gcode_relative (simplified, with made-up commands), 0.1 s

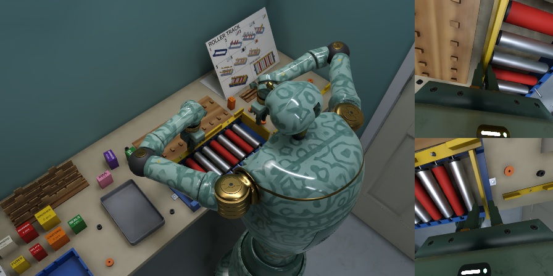R 370 -184 976, 0 0 -100, 12 -99 0, 22. L 450 122 939, -1 6 -100, -99 -12 0, 7. Base. Camera -296 609 2134, 49 -38 -79, -59 -80 1

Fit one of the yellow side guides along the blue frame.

T2 G91 G1 X0.3 Y0.1 Z-2.3 A0.0 B0.0 C0.0 S0.0
